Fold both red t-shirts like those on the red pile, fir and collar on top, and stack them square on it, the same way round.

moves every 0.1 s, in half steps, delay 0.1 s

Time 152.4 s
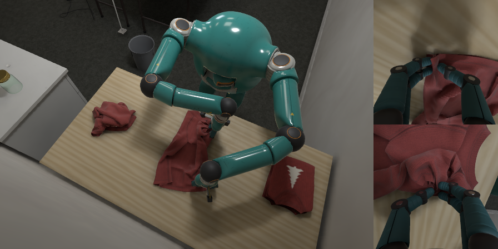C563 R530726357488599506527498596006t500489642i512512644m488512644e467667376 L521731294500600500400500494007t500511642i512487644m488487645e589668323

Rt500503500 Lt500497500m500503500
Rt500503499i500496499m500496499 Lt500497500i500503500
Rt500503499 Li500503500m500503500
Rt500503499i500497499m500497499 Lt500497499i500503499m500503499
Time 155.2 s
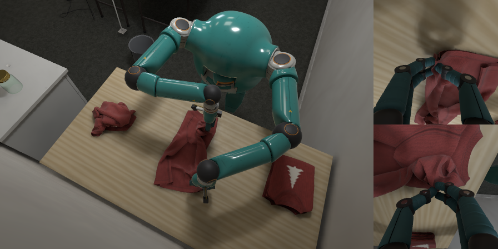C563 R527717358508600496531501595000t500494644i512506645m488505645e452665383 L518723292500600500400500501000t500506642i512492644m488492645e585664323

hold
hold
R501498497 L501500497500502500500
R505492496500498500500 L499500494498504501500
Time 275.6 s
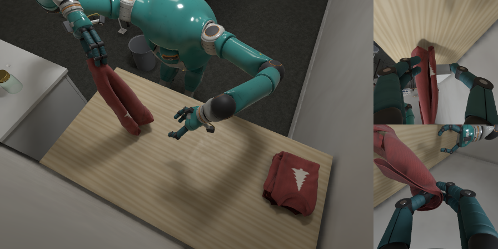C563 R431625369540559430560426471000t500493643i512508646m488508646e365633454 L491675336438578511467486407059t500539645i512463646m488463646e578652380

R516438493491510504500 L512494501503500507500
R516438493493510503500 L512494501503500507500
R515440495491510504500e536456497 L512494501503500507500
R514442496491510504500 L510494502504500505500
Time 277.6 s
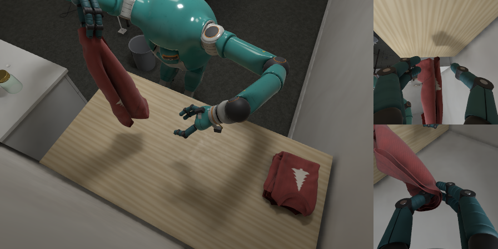C563 R437597366524551417560425471000t500493643i512508646m488508646e382616451 L496672337430569514469487406059t500539645i512462646m488462646e583652384

hold
hold
hold
hold
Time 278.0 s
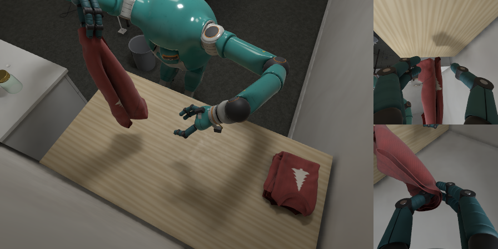C563 R437597366524551417560425471000t500493643i512508646m488508646e382616451 L496672337430569514469487406059t500539645i512462646m488462646e583652384

hold
hold
hold
hold
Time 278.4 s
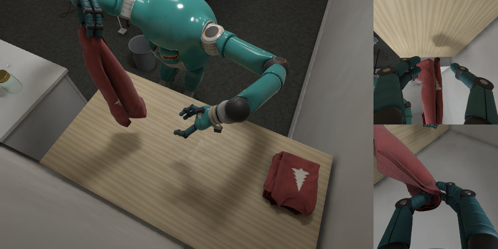C563 R437597366524551417560425471000t500493643i512508646m488508646e382616451 L496672337430569514469487406059t500539645i512462646m488462646e583652384

hold
hold
hold
hold
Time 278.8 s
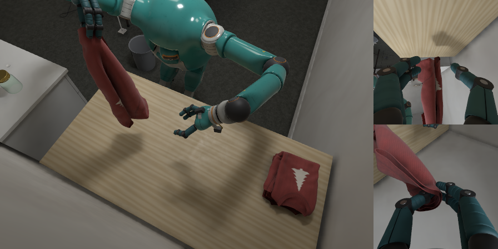C563 R437597366524551417560425471000t500493643i512508646m488508646e382616451 L496672337430569514469487406059t500539645i512462646m488462646e583652384

hold
hold
hold
hold
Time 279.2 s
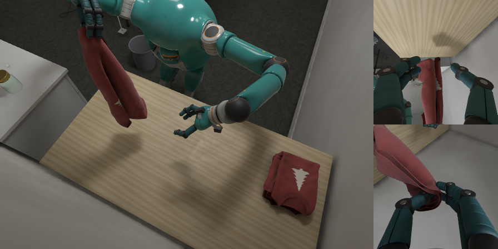C563 R437597366524551417560425471000t500493643i512508646m488508646e382616451 L496672337430569514469487406059t500539645i512462646m488462646e583652384

hold
hold
hold
hold
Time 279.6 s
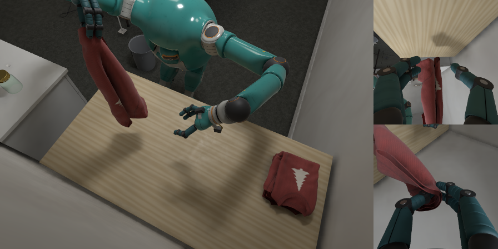C563 R437597366524551417560425471000t500493643i512508646m488508646e382616451 L496672337430569514469487406059t500539645i512462646m488462646e583652384

hold
hold
hold
hold
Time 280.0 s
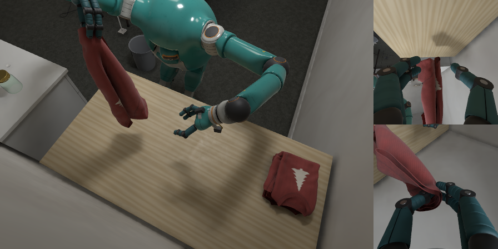C563 R437597366524551417560425471000t500493643i512508646m488508646e382616451 L496672337430569514469487406059t500539645i512462646m488462646e583652384

hold
hold
hold
hold
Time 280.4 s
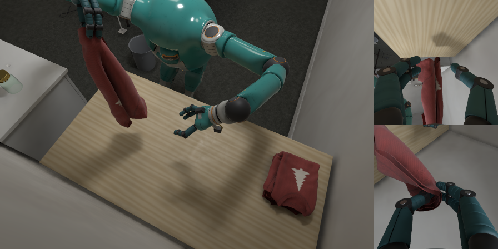C563 R437597366524551417560425471000t500493643i512508646m488508646e382616451 L496672337430569514469487406059t500539645i512462646m488462646e583652384

hold
L498500501
R499500498500502500500 L496498502501500502500
R497502497500504500500 L493496503502500505500
R497502497500506500500 L488494503503500507500t500499500
R494502496500508500500 L485490505504500509500t500496500i500503500m500503500
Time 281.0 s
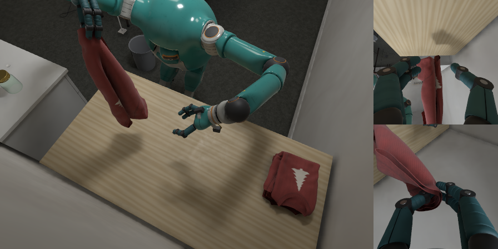C563 R436597365522551417559425470000t500493643i512508646m488508646e382616451 L495671338428567515469488406059t500539645i512462646m488462646e583652384

R494504496500510500500 L479488507506500513500t500498500i500502500m500502500
R491506495501512502500 L475488509507498516500t500497500i500503500m500503500
R490506493501512502500 L473486512508498518500t500499500
R489506490500514500500 L468484512508500518500t500497500i500502500m500502500
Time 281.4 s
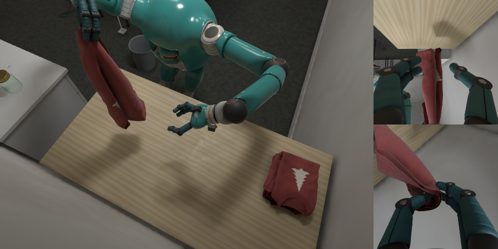C563 R435598364515552416557426465000t500493643i512508645m488508646e382616451 L490669339421559517471489405054t500536645i512465646m488465646e583653384

R489508490500516500500 L466482513509500520500t500499500
R487508490500518500500e507502490 L466482513510498522500t500497500i500502500m500502500
R488506492498518501500e508504488 L466482513510498522500t500499500i500502500
R489508490500516500500 L466482513510498522500t500496500i500502500m500503500
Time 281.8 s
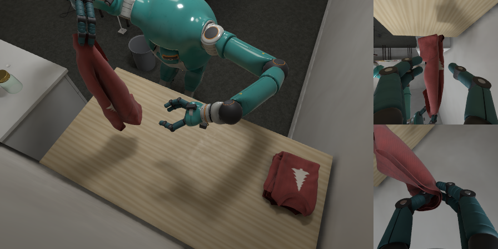C563 R432600362505551414552426458000t500493643i512508645m488508646e384615450 L482664342413545520474491404050t500534645i512466646m488466646e583654384

R487508490500516500500 L464482512510498522500t500499500i500502500
R487506490500516500500 L465482511510498522500t500497500i500502500
R490506491500516500500e510502489 L466484513509498520500t500499500i500503500m500502500
R489508490500516500500 L466484513507498521500t500497500i500502500m500502500
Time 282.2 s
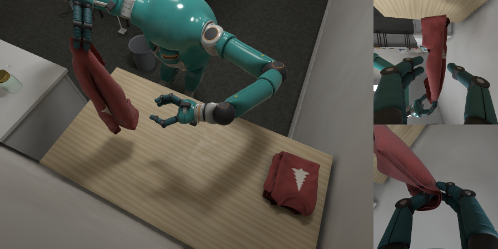C563 R429601360494552414547426452000t500493643i512508645m488508646e386615449 L474660345407528521476494403046t500531645i512468646m488469646e582656383

R487508490500518500500 L464482514508500523500t500499500i500502500m500502500
R487506490498518501500 L464482514510498522500t500497500i500502500m500502500
R487506490500516500500 L464482514510498522500t500499500i500502500m500502500e492508492
R487508490500516500500 L465484511510498522500t500497500i500502500m500502500e489510490
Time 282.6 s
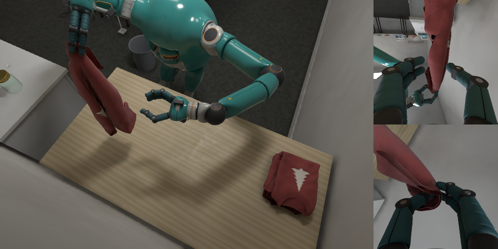C563 R426603358483551416540426447000t500493643i512508645m488508646e388615447 L466656348403512521478496402041t500529645i512471646m488471646e581659381

R489508490500516500500 L464482512510498522500t500499500i500502500m500502500e487522486
R489508490500516500500 L464484514510498522500t500497500i500502500m500502500
R490506491500516500500 L466482513510500522500t500499500i500503500m500502500
R487506490500518500500 L464482514509500520500t500497500i500502500m500502500
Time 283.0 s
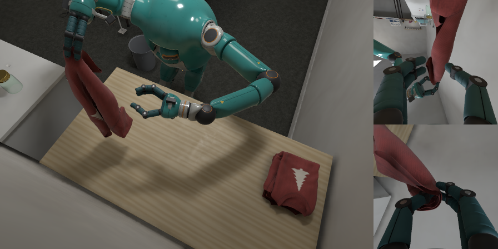C563 R423605356473551419533426442000t500493643i512508645m488508646e391614445 L458652350402494520480499402037t500527645i512473646m488473646e578663378

R487506490500516500500 L464482514507498521500t500499500i500502500m500503500
R487506490498516501500 L465484511508498523500t500497500i500502500m500502500
R489508490501516502500 L464484512510498522500t500499500i500502500m500502500
R489508490500516500500 L466484513509498520500t500497500i500502500
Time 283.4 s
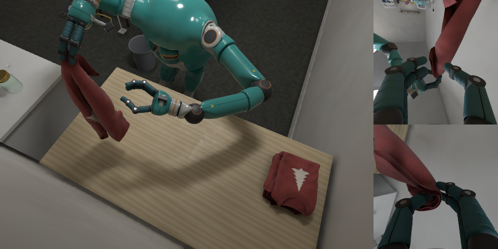C563 R420606354463551422526426438000t500493643i512508645m488508646e394614443 L450647353405477519480502402032t500524645i512475646m488476646e573671374

R490506491500514500500 L470484511508498518500t500500501m500502500
R490506493500512500500 L474486510507498516500t500497500i500502500
R492504492500510500500 L477490508507498515500t500500499i500499500m500499500
R493504494500508500500 L482492508505500511500t500500499i500501500m500501500
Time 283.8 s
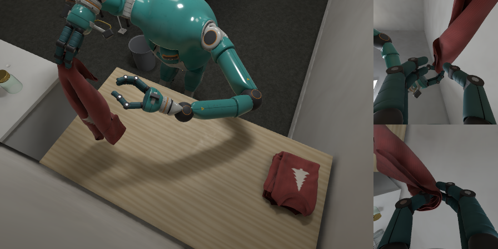C563 R417608352455551427519426436000t500493643i512508645m488508646e398614441 L443644355408463516481505402028t500522646i512477646m488477646e566682371

R497502497500508500500 L487494506503500507500t500501500
R497502499 L491494504502500505500
L495496502502500504500
R497500499
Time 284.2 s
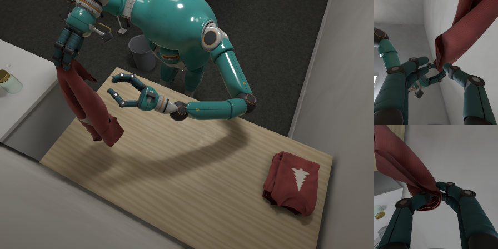C563 R417608351452552429517426435000t500493643i512508645m488508646e400614440 L441642356410458515481506402028t500523645i512478646m488478646e561687370

R499500498
hold
hold
hold
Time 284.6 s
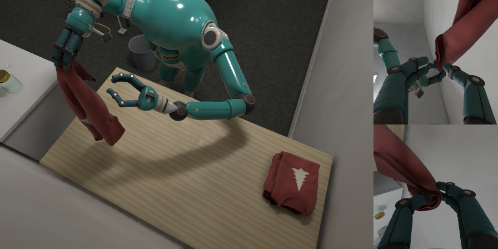C563 R416608351452552429517426435000t500493643i512508645m488508646e400614440 L441642356411458515481507402028t500523645i512478646m488478646e561688370

hold
hold
hold
hold
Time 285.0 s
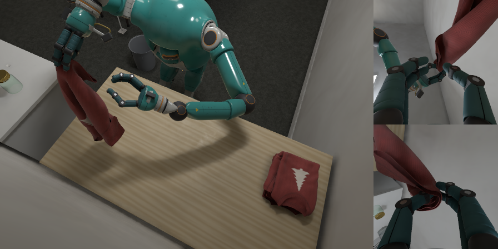C563 R416608351452552429517426435000t500493643i512508645m488508646e400614440 L441642356411458515481507402028t500523645i512478646m488478646e561688370

hold
R500500500500502500500
hold
hold
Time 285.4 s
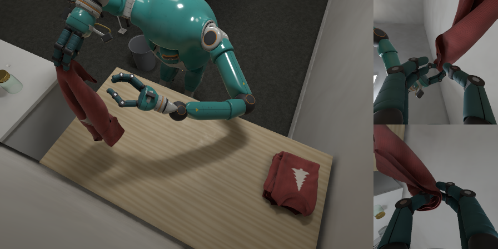C563 R416608351452552429516426435000t500493643i512508645m488508646e400614440 L441642356411458515481507402028t500523645i512478646m488478646e561688370

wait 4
L496498500
L492496501
L484494503
L477492503
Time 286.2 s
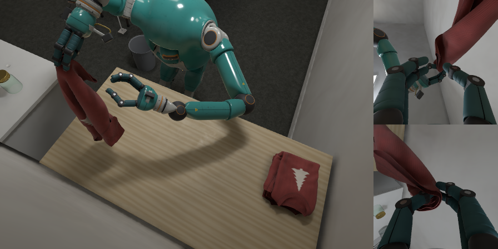C563 R416608351452552429516426435000t500493643i512508645m488508646e400614440 L440642356411458515481507402028t500523645i512478646m488478646e560688370

L471488504
L465486505
L463484506
L464484507
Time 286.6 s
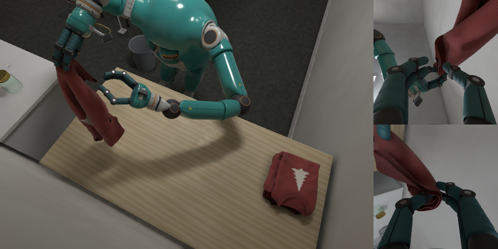C563 R416608351452552429516426435000t500493643i512508645m488508646e400614440 L432639357411458515481506402028t500523645i512478646m488478646e552687367

L464484507
L465486505
L469488505
L476490504
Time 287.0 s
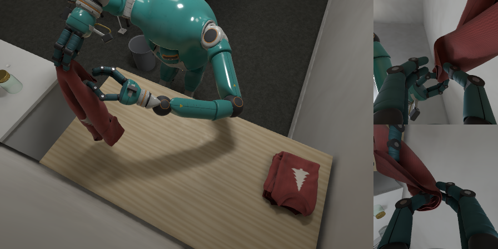C563 R416608351452552429516426435000t500493643i512508645m488508646e400614440 L425636359411458515481506402028t500523645i512478646m488478646e546685365

L484492503
L489496500
hold
hold
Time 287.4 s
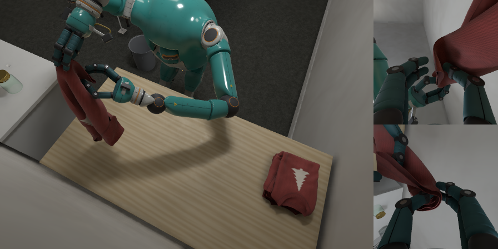C563 R416608351452552429516426435000t500493643i512508645m488508646e400614440 L421634359411458515481506402028t500523645i512478646m488478646e542684364

hold
hold
hold
Lt500498500i500502500m500502500
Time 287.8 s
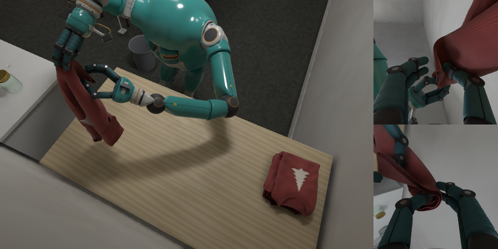C563 R416608351452552429516426435000t500493643i512508645m488508646e400614440 L421634359411458515481506402028t500523645i512478646m488478646e542684364

Li500501500m500501500
Lt500499500
Lt500497499i500502500m500502500
Lt500499500i500501500m500501500
Lt500497500i500501500m500502500
Lt500500501
Lt500499500
Lt500495498i500505499m500504499
Lt500498500i500503500m500503500
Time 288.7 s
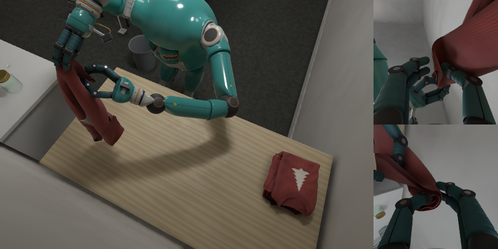C563 R416608351452552429516426435000t500493643i512508645m488508646e400614440 L421634359411458515481506402022t500519645i512480646m488481646e542684364

Lt500496499
Lt500501501i500500501m500500501
Lt500499500i500501500m500501500
Lt500501501i500501500m500501500
Lt500499500
L501500502t500494498i500505499m500505499
Lt500501500i500500501m500499500
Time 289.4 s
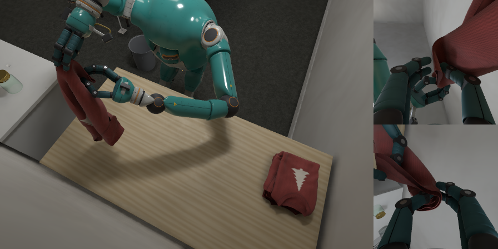C563 R416608351452552429516426435000t500493643i512508645m488508646e400614440 L421634359411458515481506402015t500516645i512484646m488485646e542684364

L500500500t500497499i500503499m500503499
Lt500501502i500500501m500500501
Lt500501501i500501500m500500501
Lt500497499i500504499m500503499
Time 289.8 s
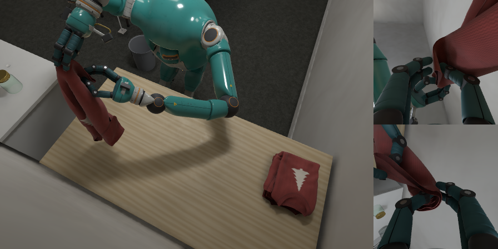C563 R416608351452552429516426435000t500493643i512508645m488508646e400614440 L421634359411458514481506402010t500514645i512486646m488486646e542684364

Lt500499500i500501500m500501500
Lt500495499i500503499m500503499
Lt500492497i500505498m500506498
Lt500489495i500509497m500509497
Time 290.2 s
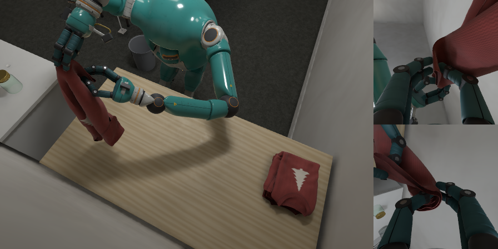C563 R416608351452552429516426435000t500493643i512508645m488508646e400614440 L421634359411458515481506402005t500511644i512488646m488488646e542684364

Lt500491496
Lm500505498
Li500505498m500505498
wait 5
R498498501500498500500 L502498499
R498496501500496500500 L504494498497500497500
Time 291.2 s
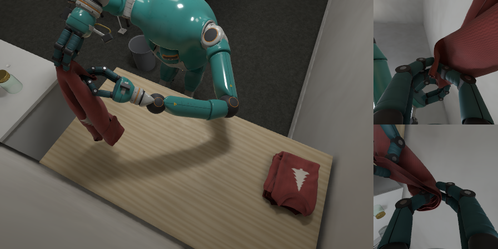C563 R416608351452552429517426435000t500493643i512508645m488508646e400614440 L421634359411458514481506402000t500506642i512492645m488493644e542684364

R497492503500494500500 L505490498495500494500
R495488504500492500500 L508486494491500491500
R495486504500490500500 L510480493488500488500
R496484506500488500500 L512476492487500486500
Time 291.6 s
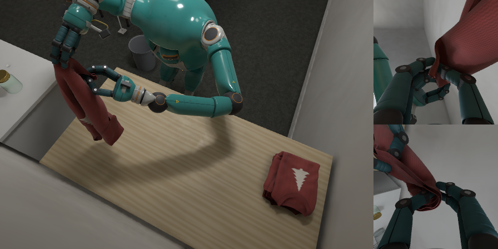C563 R416606352455552427520426436000t500493643i512508645m488508646e398614441 L423632358408463517481502402000t500506642i512492645m488493644e545678364

R494482507500484500500 L516472491484498483500
R492480508500482500500 L517470488483498481500
R492480508500482500500 L517468488483500481500
R492482506500482500500 L515470489483500481500e515418519
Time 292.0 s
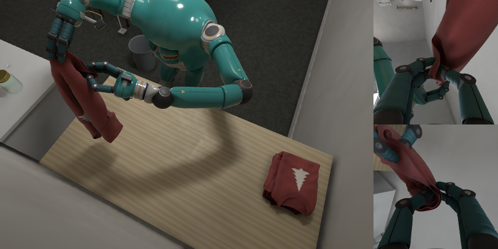C563 R415602353465552422527426439000t500493643i512508645m488508646e394614444 L426626356405477519482493402000t500506642i512492645m488493644e550661366

R494484505500482500500 L515470489483498481500
R494484507500482500500e481498517 L513470490482498480500
R495486509500482500500 L512472492482498480500
R495486509500482500500 L512472492483498481500
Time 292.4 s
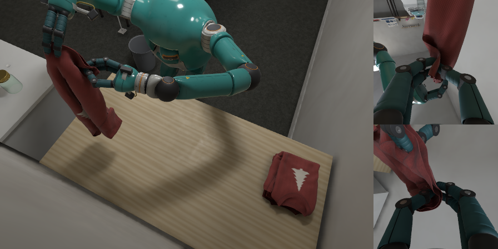C563 R413599354475552418536426443000t500493643i512508645m488508646e390614446 L429620353402494520481483403000t500506642i512492645m488493644e552645370

R496492506499482498500 L509472491483500481500
R495494504499484498500 L508472492483500481500
R494496505500482500500 L508474494481498482500
R496496506500482500500 L509474496480498480500
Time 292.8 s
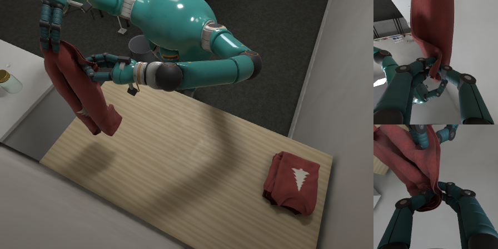C563 R413597355487551415542426448000t500493643i512508645m488508646e386615449 L432614351402510519479474406000t500506642i512492645m488493644e550634374

R497496508500482500500 L506474495482498480500
R497496508500482500500 L506474495483500481500
R496498506500482500500 L505476496483500481500
R498498505500482500500 L505476496483498481500
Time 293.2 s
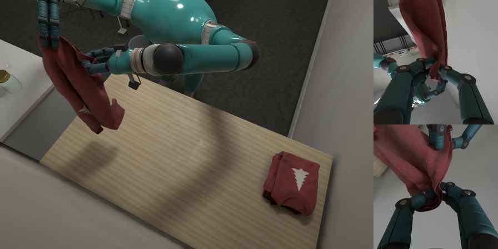C563 R412596357499552414549426455000t500493643i512508646m488508646e382618450 L434609350405527516474465410000t500506642i512492645m488493644e546626377

R498498505500482500500 L505474498483498481500
R496498506500484500500 L505476498481500482500e464474514
R496498506500484500500 L505476496481500482500e461480511
R498500505500482500500 L503478497483498481500e458482510
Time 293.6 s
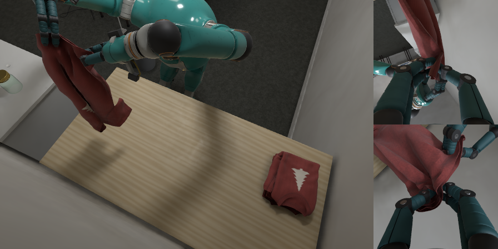C563 R412596358510552415555426461000t500493643i512508646m488508646e379620450 L435604349410542511469457415000t500506642i512492645m488493644e539619380

R498498505500482500500 L502478499484498483500e457482512
R498498505499486498500 L502482499486500484500e458484514
R500498504499488498500 L501486497488500488500e464484514
R500500504500490500500 L499488498490498491500e474486511
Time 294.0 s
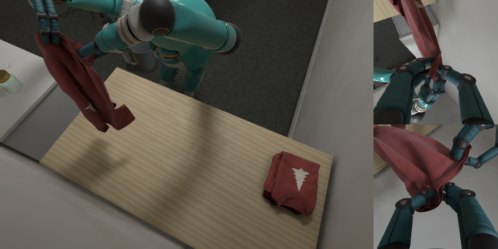C563 R412595360520551416559425468000t500493643i512508646m488508646e377622451 L436599349416554505464452420000t500506642i512492645m488493644e530615383

R499502503501494502500 L500494500493498494500e484490507
L500496500496500495500
R502500499500498500500t500505498i500495498m500495498
R502500499t500497501i500501500m500501500
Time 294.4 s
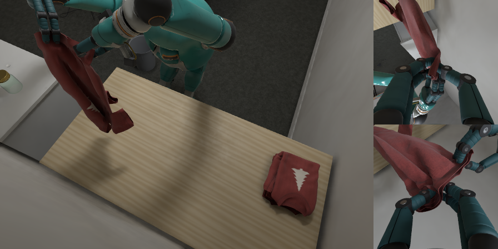C563 R412596360523552417560426471000t500493643i512508646m488508646e376622451 L436598348419558502462450422000t500506642i512492645m488493644e525613385

Rt500493502i500505501m500505501
Rt500492502i500506501m500506501
Rt500493502
Rt500495500i500505500m500504500
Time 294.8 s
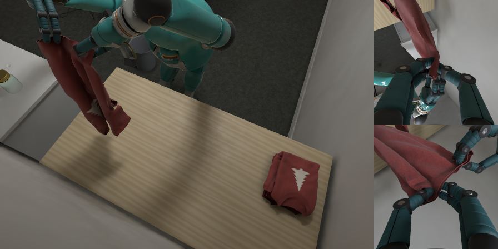C563 R412596360524552418560426471012t500485646i512513647m488514647e376623451 L436598348419558502462450422000t500506642i512492645m488493644e525613385

Rm500503500
hold
hold
Rt500497500i500504500m500504500
